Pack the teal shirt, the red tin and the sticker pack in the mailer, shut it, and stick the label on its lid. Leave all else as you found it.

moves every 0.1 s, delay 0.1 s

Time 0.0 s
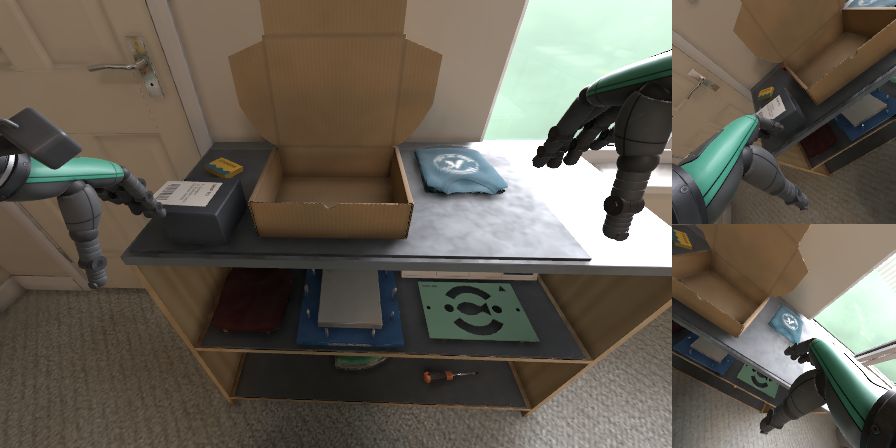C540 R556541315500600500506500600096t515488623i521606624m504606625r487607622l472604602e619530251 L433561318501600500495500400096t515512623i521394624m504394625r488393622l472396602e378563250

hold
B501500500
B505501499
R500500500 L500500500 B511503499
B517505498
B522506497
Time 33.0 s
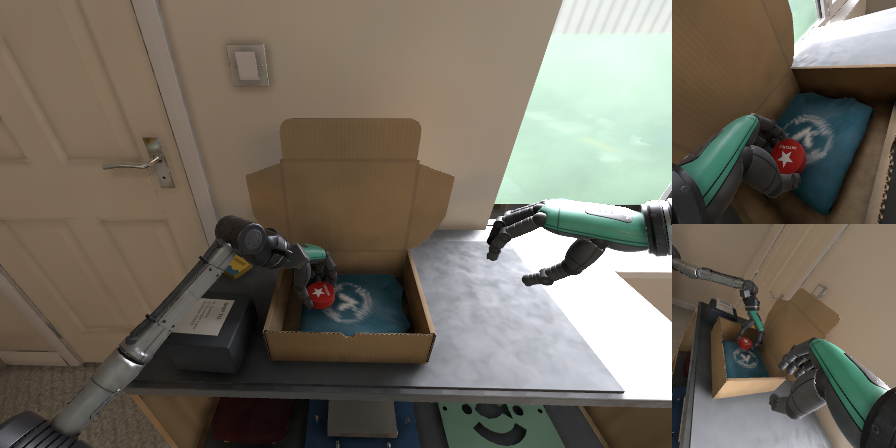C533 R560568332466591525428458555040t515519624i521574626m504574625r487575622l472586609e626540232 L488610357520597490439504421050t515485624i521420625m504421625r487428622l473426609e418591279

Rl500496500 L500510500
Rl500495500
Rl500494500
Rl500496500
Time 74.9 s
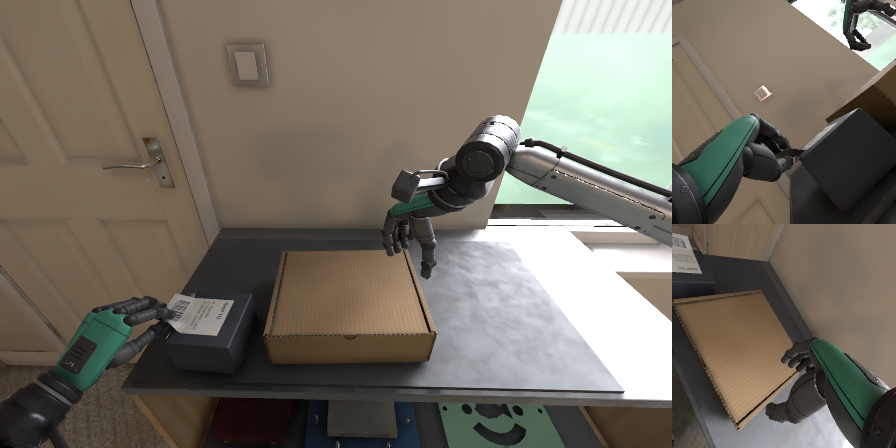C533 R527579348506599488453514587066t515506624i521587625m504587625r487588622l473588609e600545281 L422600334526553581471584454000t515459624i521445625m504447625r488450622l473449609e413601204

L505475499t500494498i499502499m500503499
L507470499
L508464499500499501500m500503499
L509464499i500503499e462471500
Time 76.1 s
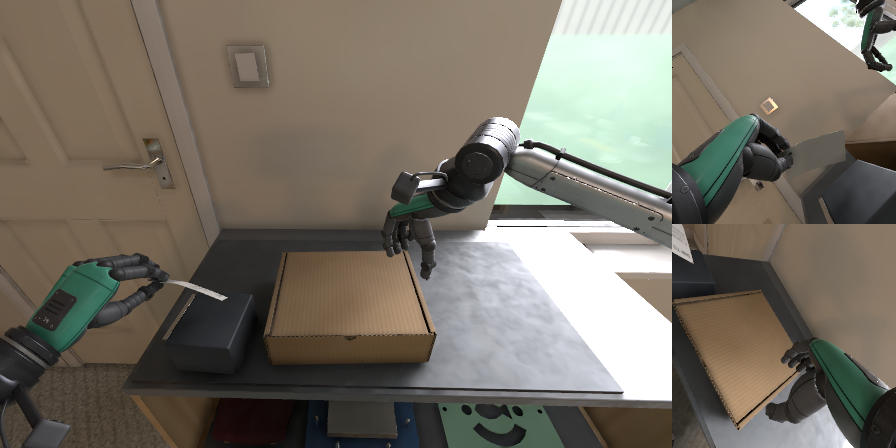C533 R527579349506599488453514587066t515506624i521587625m504587625r487588622l473588609e600545282 L428578334525553581471584454000t515458623i521445625m504448625r488450622l473449609e391584204

L520498511504503498500m500504499r500501500
L532497519505504498500t500493497i500505498
L541498524506505498500t500492497l500501500
L547497526506505499500
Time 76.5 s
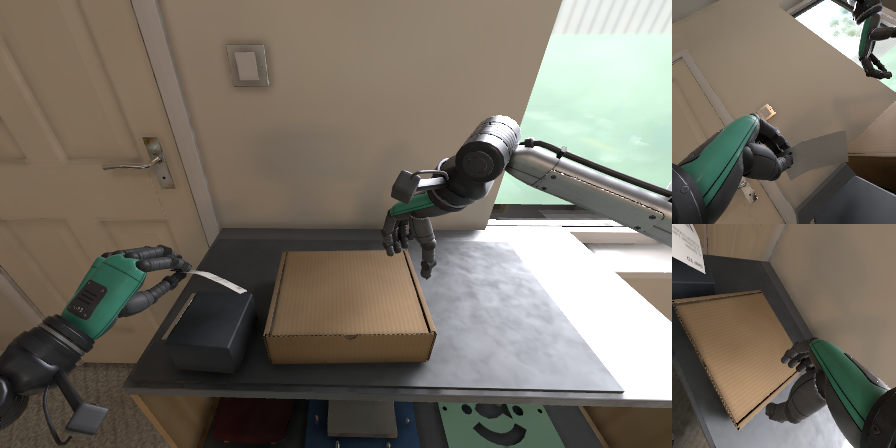C533 R527579349506599488453514587066t515506624i521587625m504587625r487588622l473588609e600545282 L437577339530548582471587459000t515458624i521445625m504448625r488451622l473449609e390586210

L549497525506503499500m500504498e474481558
L549497523e474473563
L548499522501499500500
L548501522499497501500
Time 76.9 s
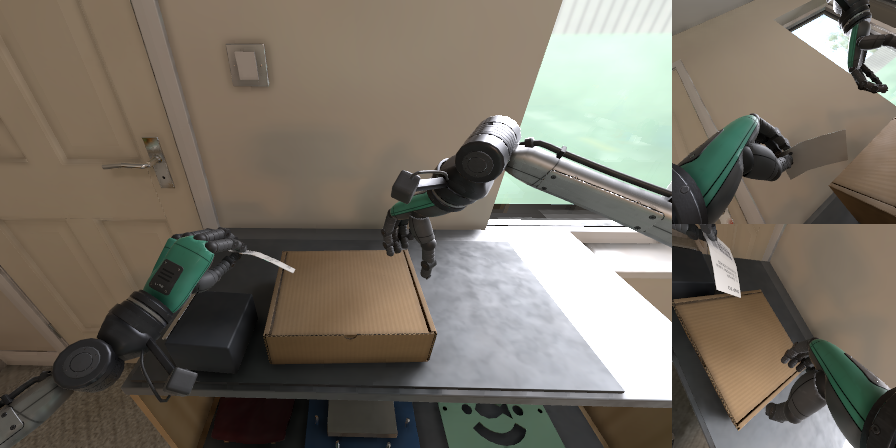C533 R527579348506599488453514587066t515506624i521587625m504587625r487588622l473588609e600545281 L457575349534542584472590467000t515458623i521445625m504448625r488451622l473450609e382581232

L551502520498496501500
L554504517497496501500
L555507513496496502500
L553513507494495503500
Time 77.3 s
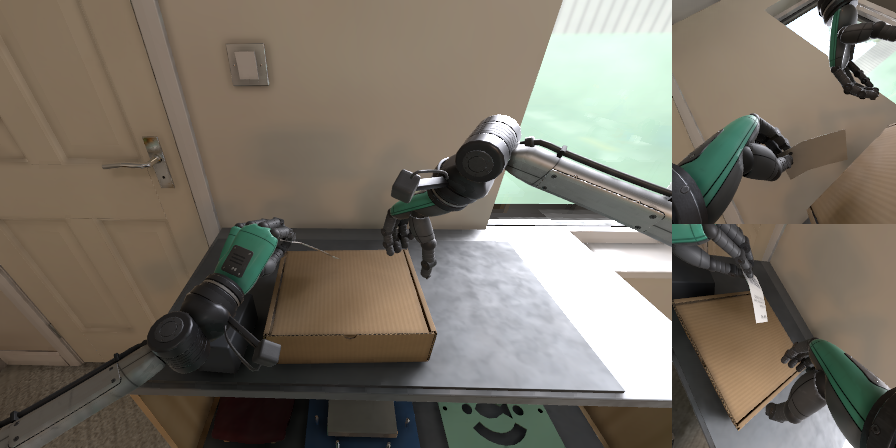C533 R527579348506599488453514587066t515506624i521587625m504587625r487588622l473588609e600545281 L478576357529545585473589463000t515458623i521445625m504448625r488451622l473450609e388583254

L549517502493495503500
L535522495494496502500
L517524489
R493505499 L502525485
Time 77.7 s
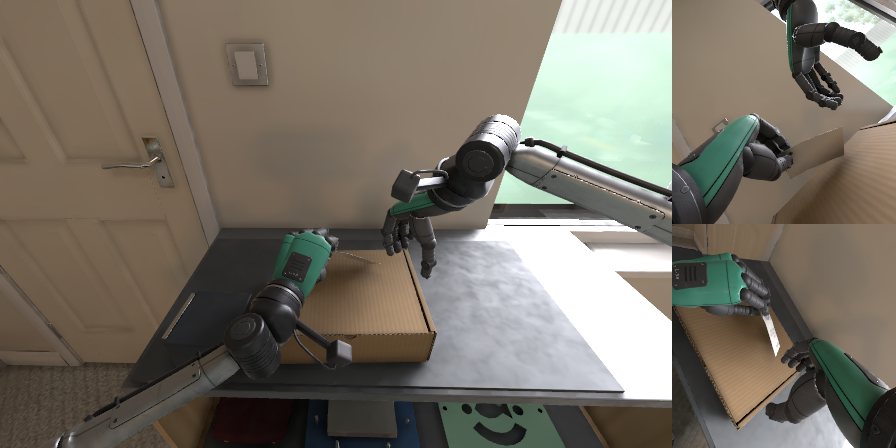C533 R527579348506599488453514587066t515506624i521587625m504587625r487588622l473588609e600545281 L494584358522552582473584454000t515458623i521445625m504448625r488451622l473450609e402591265

R485512499500499500500 L495524484499500500500
R479519500 L494522485
R478521501500498500500 L494519487500500500500i499504499m500505497
R479520500 L496512491e498504487
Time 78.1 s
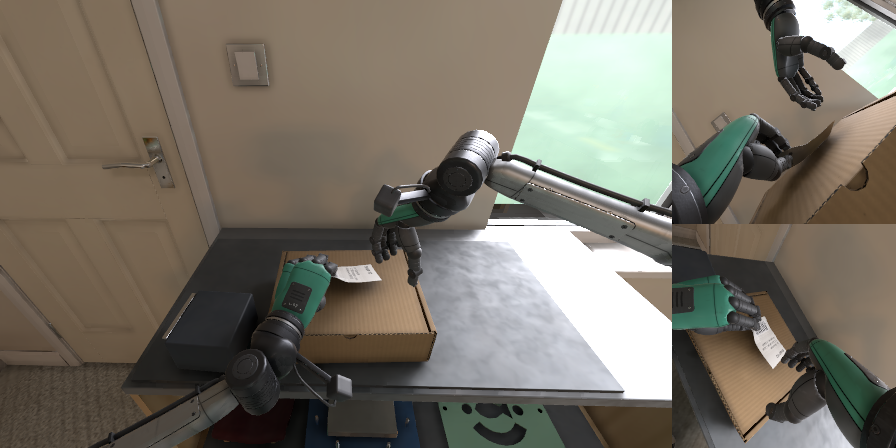C533 R522584349507599488452514587066t515506624i521587625m504587625r487588622l473588609e598547283 L493593352522553582473584453000t515458623i521445625m504448625r488451622l473450609e401594259

R481517499500499500500 L498505496
R487510499
hold
R499500500
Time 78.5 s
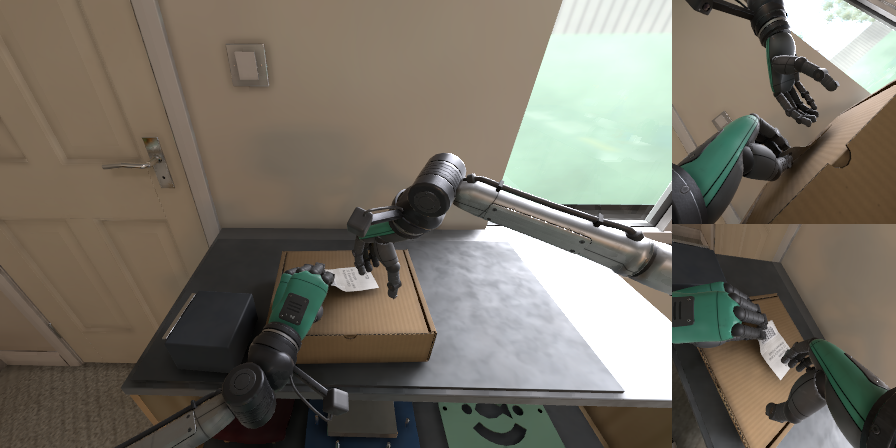C533 R515590348507599487451514586066t515506624i521587625m504587625r487588622l473588609e593550286 L492596350522553582473584453000t515458623i521445625m503449625r488451622l473450609e401595255

hold
L500500500
R499502501 L500500500
R497507505
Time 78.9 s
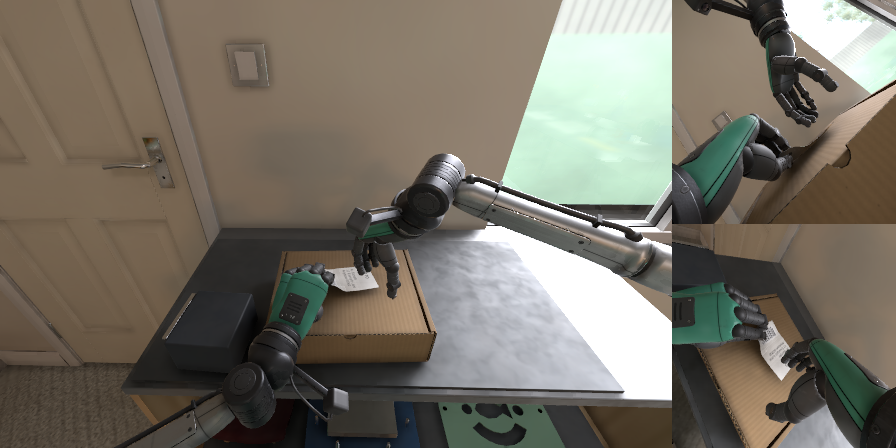C533 R515590348507599488451514586066t515506624i521587625m504587625r487588622l473588609e593550286 L492596350522553582473584453000t515458623i521445625m503449625r488451622l473450609e401595255

R495512508
R496515507
R498515504
R500515501
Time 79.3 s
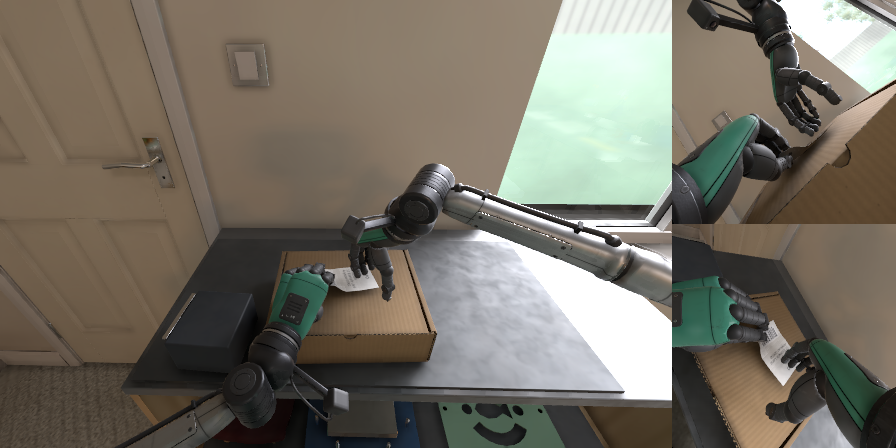C533 R514595351507599487451514586066t515506624i521587625m504587625r487588622l473588609e591552287 L492596350522553582473584453000t515458623i521445625m503449625r488451622l473450609e401595255

R500512500
hold
hold
R501504499
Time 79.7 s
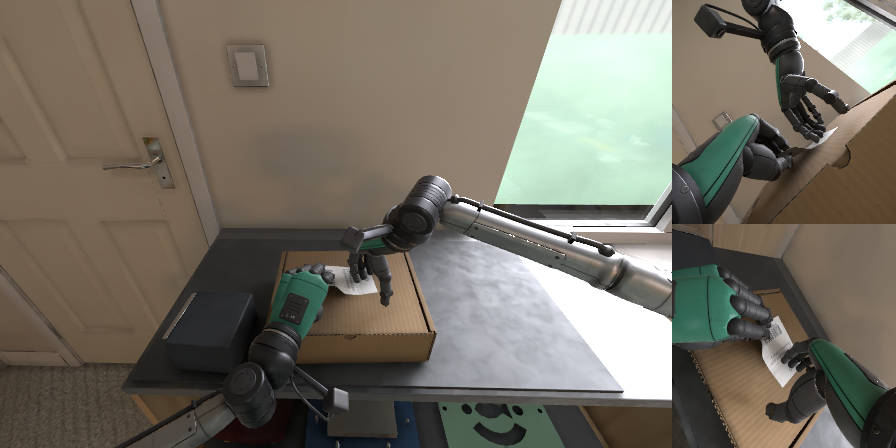C533 R513598352506599488451513586065t515506624i521586625m504587625r487588622l473588609e590554287 L492596350522553582473584453000t515458623i521445625m503449625r488451622l473450609e401595256

Ri500502501m499500501
Lt500493498m501503499
R500505499 L499500500t500497499i500502499m500501499
R500506500m500501501 L498500500t500501500i500499500m499500500
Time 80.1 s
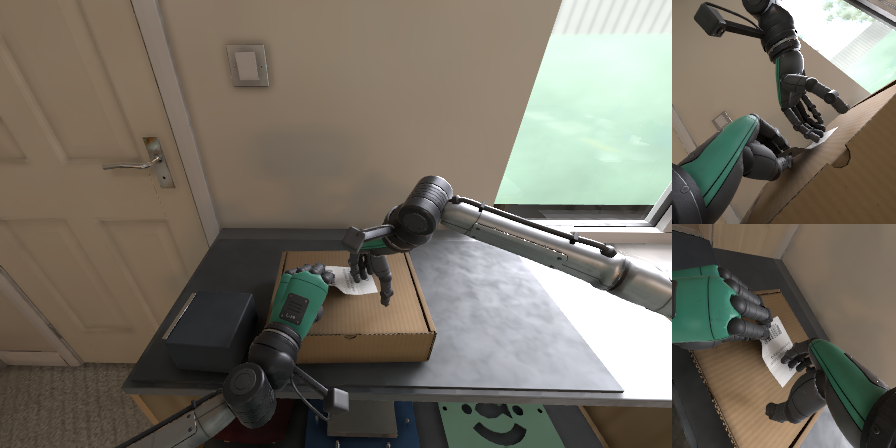C533 R513598352506599489451513586065t515506624i521586626m504587625r487588622l473588609e591554287 L492596350522553582473584453000t515458624i521445625m503449625r488451622l473450609e401595256

Ri501503500 L497499500m500499500r500499500l500499500
L497499500t499502500i500498500m500498500r500497500l500497500
Ri501504499m500502500 L496499499t499503500i500497500m500497500r500496500l500496500
Ri501505499 L496499499t498505500i500495500m500495500r500494500l500495500
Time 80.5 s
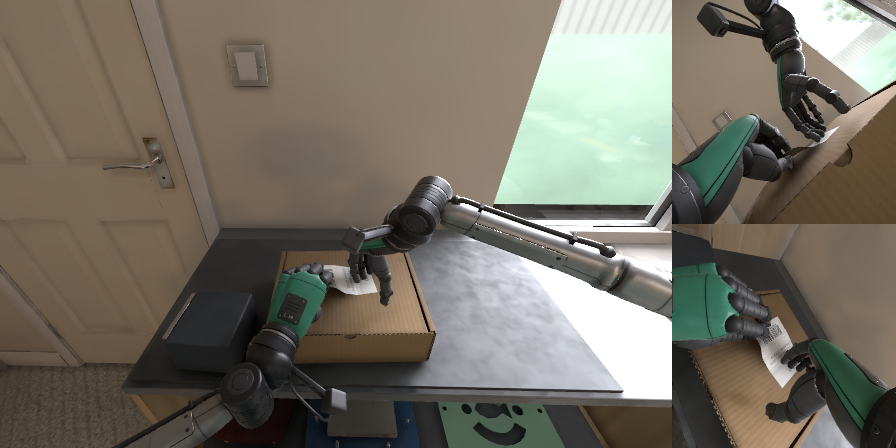C533 R513598352506599489451512586064t515506624i521585626m504586625r487588622l473588609e591554287 L491596350522553582473584453000t517460624i521443625m503447625r488449622l473448609e400595255

L495499499t497513500i500490500m500488500r500487500l500487500
Rm499503501 L495499499t496520499i500486500m501486500r500483500l499483500
Ri500504500 L495499498t495526498i500484500m501482500r500481500l499481500
Ri499503500 L496500498t495529498i500486500m500484501r500483500l500485500
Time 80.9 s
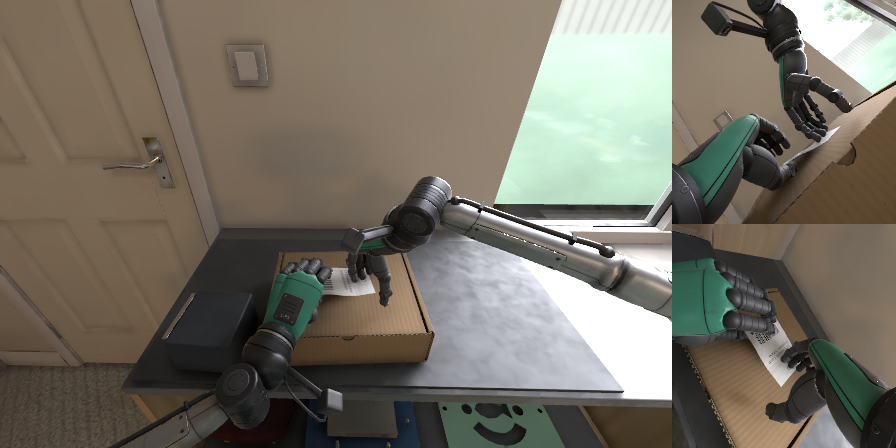C533 R513598352506599489450512586066t515506624i522588625m504586625r487588622l473588609e590554287 L490595350522553582473584453020t518470624i521433625m503436625r488437622l473435609e399594255

R502506500i498502500 L492501497t495528498i500492500r500489500l500489500
Ri498500500m499503501 L487504496t495527498i500497500m500495500
L481507495t494526498
L479508494t493525498
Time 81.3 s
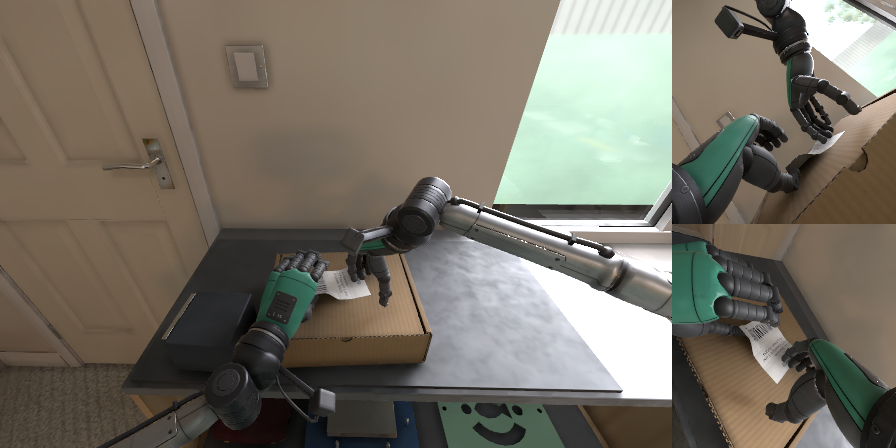C533 R513599352505599489450512586067t515506624i521590625m504587625r487588622l473588609e590554287 L487593349523552582473585454046t519481622i521420625m504420625r488420622l472418610e396593254

Ri499498501 L478508494t492523498
Ri500498501 L480508496t493520498
L485508499t493519498
Ri500498500 L491508500t492516498
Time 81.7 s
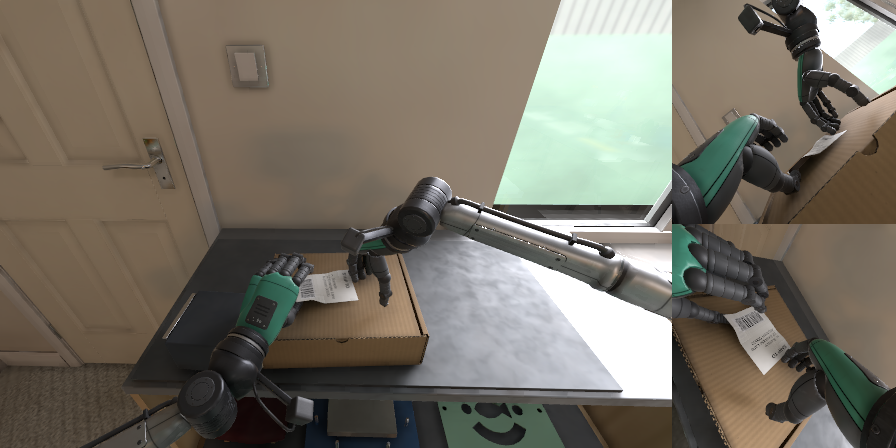C533 R513598352505599489450512586067t515506624i521589626m504588625r487588622l473588609e590554287 L480593346522553582474584453049t517484623i521420625m504419625r488420622l472418610e391589251

Rm500502501 Lt494514498
hold
hold
Lt496515499
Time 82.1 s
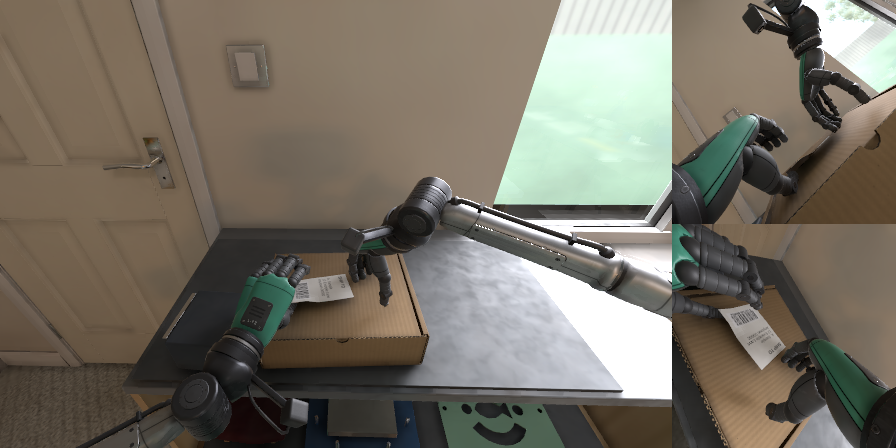C533 R513598352506599489450512586066t515506624i521588626m504588625r487588622l473588609e590554287 L480593346522553582473584453049t515483622i521420625m504419625r488420622l472418610e389588250

Ri499498500
Lt497515499
hold
Rm500502501
Ri500499500
R501506500498500499500 Lt497515499
Ri501500500 Lt498515499
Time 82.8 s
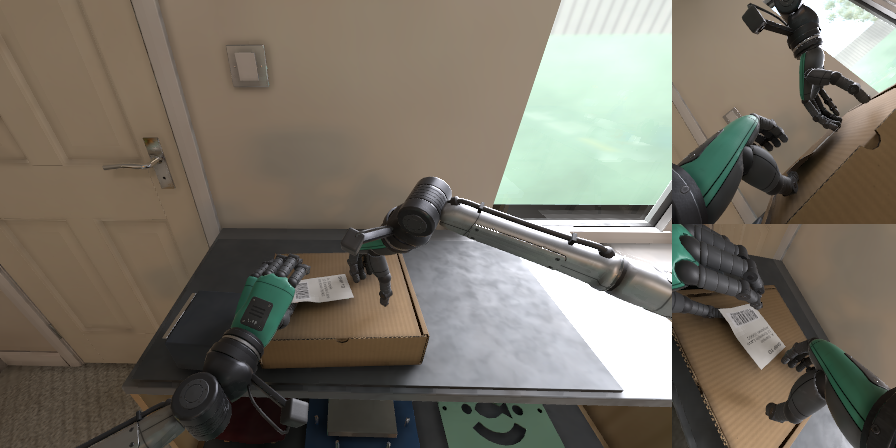C533 R513598352506599490450512586066t515506624i520586625m504588625r487588622l473588609e590554287 L480593346522553582473584453049t515484622i521420625m504419625r488420622l472418610e389587250

hold
Ri500501500
Ri500501500m499501501
hold
hold
Ri500501500 Lt498515499
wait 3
Ri500501500
hold
hold
Ri500502500 Lt499515499
hold
R501504500m500500501
R498496500
R493488500
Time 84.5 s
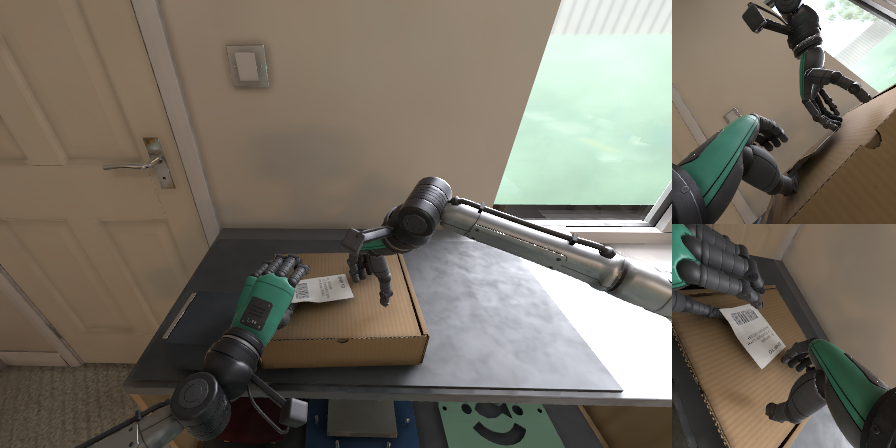C533 R513598352506599489450512586067t515506624i521588626m504588626r487588622l473588609e591554287 L480593346522553582473584453049t516484622i521420625m504419625r488420622l472418610e389587250

R481486500i500499500m500499500e487491510
R472490499e481492512
R466496499500499499500
R466498499m500500499
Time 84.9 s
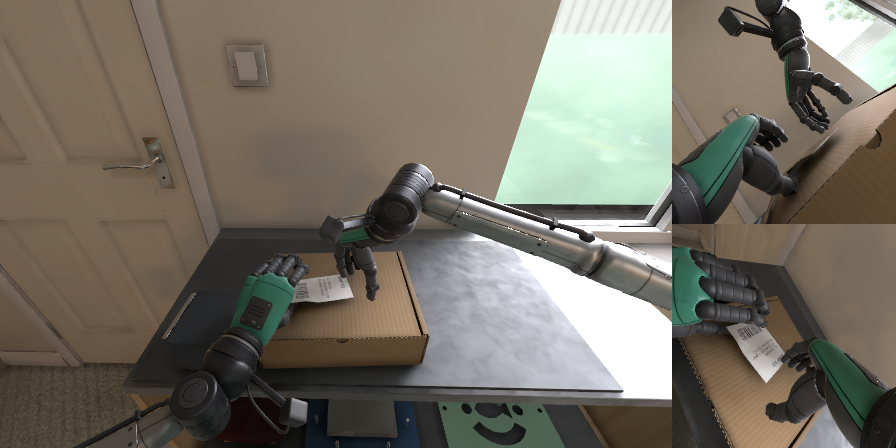C533 R507594351506599488451514586066t515506624i521588626m504588626r487588622l473588609e586552290 L479593346522553582473584453049t515484622i521420625m504419625r488420622l472418610e389587250

R473505499
R482511500
R491517501
R496517500
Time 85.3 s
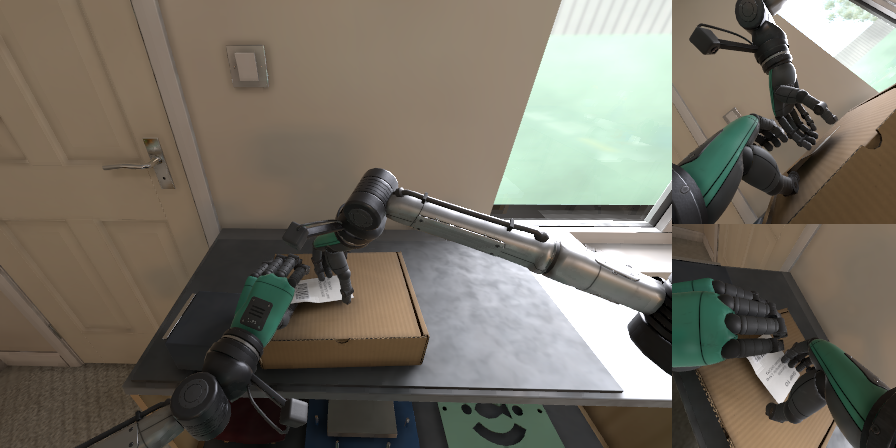C533 R496596351507599488450514585066t515506624i521588626m504587625r487588622l473588609e578552294 L480593346522553582473584453049t516484622i521420625m504419625r488420622l472418610e389587250

R499511501
R502507500
R508507501
R514507503
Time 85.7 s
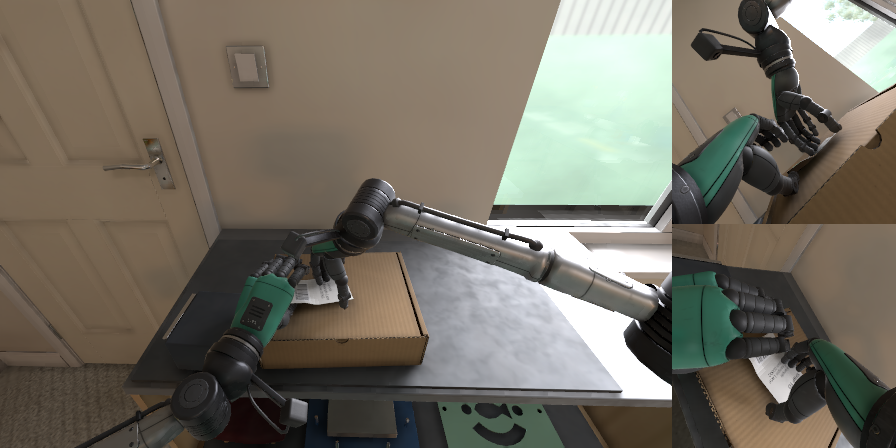C533 R495599351506599489450512586066t515506624i521587625m504587625r487588622l473588609e577554294 L479593346522553582473584453049t516484622i521420625m504419625r488420622l472418610e389587250

R519507504
R521507503m500500501
R519507499
R516507494i498498500 Lt498514499
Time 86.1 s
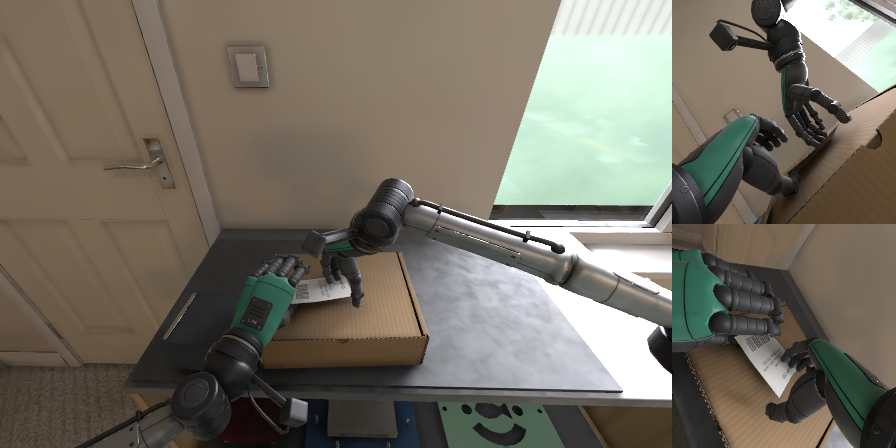C533 R501599352506599490449512585067t515506624i522589625m504587625r487588622l473588609e582555292 L480593346522553582473584453049t516484622i521420625m504419625r488420622l472418610e389587250

R511507489e512498494
R508507484i499497500
R505507481
R502507481i500496500m500497500 Lt498514499
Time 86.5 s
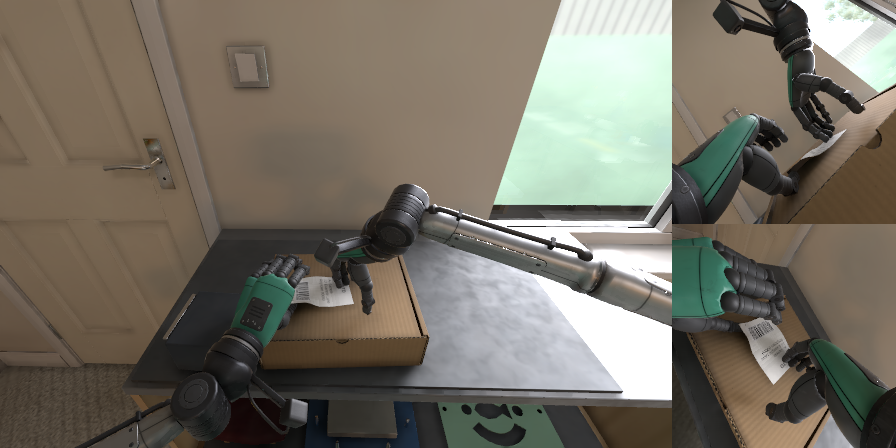C533 R505599347506599491450511586068t515506624i520588625m504590625r487588622l473588609e587554289 L480593346522553582473584453049t516484622i521420625m504419625r488420622l472418610e389587250

R496506485i501500500m500496501
R489506490m500497501
R484506495m500497501
R483506499m501499501
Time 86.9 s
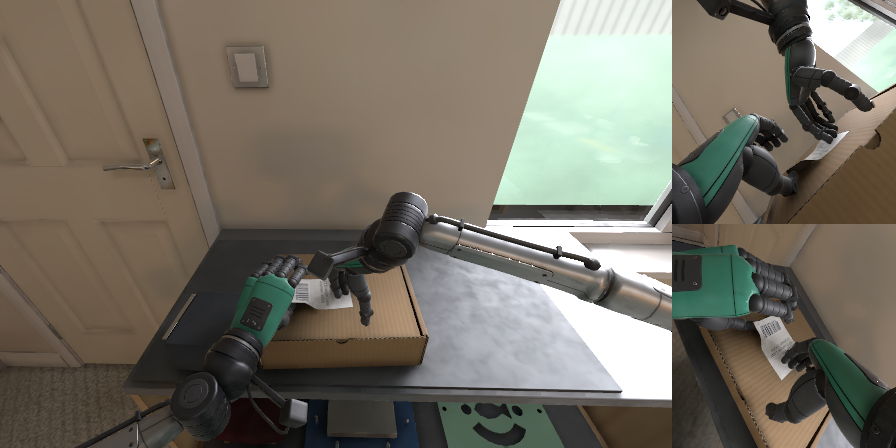C533 R503599342507599490450512586065t515506624i520586625m503585625r487588622l473588609e588555289 L479593346522553582473584453049t515484622i521420625m504419625r488420622l472418610e389587250

R488506504m501501501
R493506508i501503501m501503501
R496506507i502506501m500505501
Ri502509500m500506500
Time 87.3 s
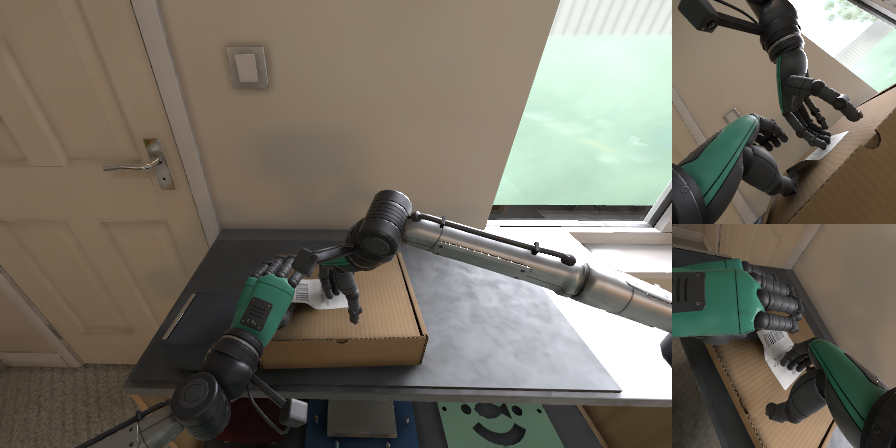C533 R499599344507599490450512586060t515506624i521580625m504583625r487588622l473588609e584555291 L479593346522553582473584453049t515484622i521420625m504419625r488420622l472418610e389587250

Ri501511500m500507500
Ri501512500
Ri501512500m500505501
Ri501513499m500505500 Lt499515499
Ri501514499m500504500
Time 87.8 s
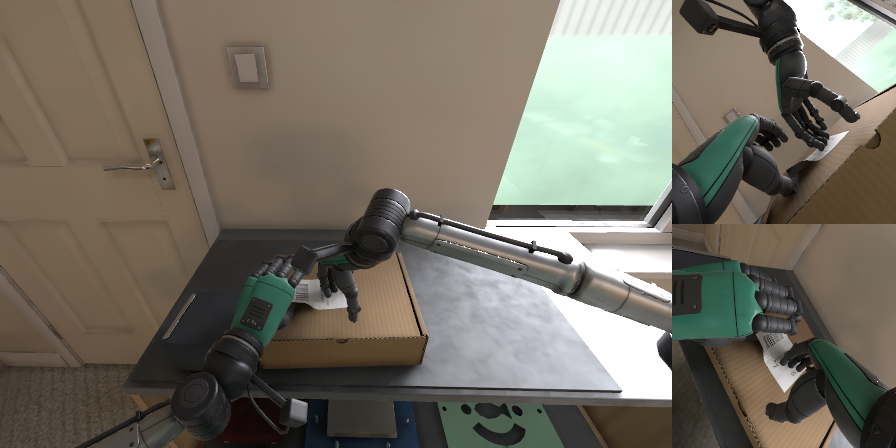C533 R499599344506599490450512586063t515506624i521582626m504587625r487588622l473588609e583555291 L479593346522553582473584453049t515484622i521420625m504419625r488420622l472418610e389587250

L498507502
Ri500511499 L498504502t499515499
L497501501
Rm499502501 L496499500t499514499
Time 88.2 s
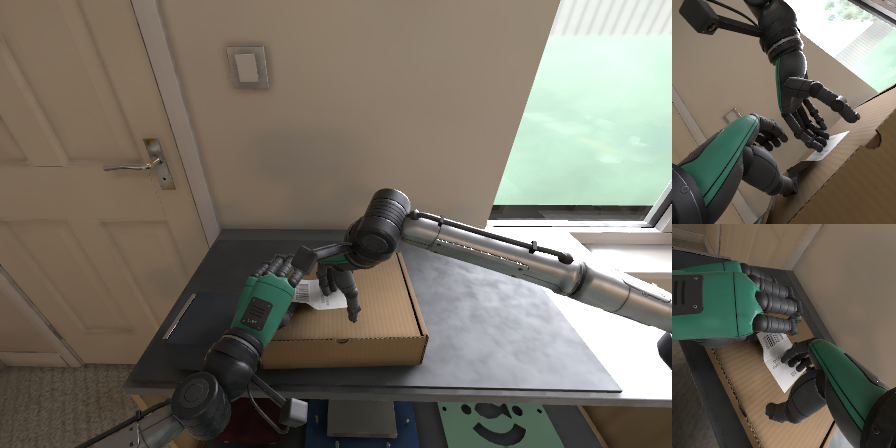C533 R499599344506599490450512586067t515507624i522587625m504589625r487588622l473588609e583555291 L479593346522553582473584453050t515484622i521420625m504419625r488420622l472418610e389587250

Rm499501501 L495499499
L494500498
Ri500506500 L493500497t496509499
Ri500503500 L494502497t497507500
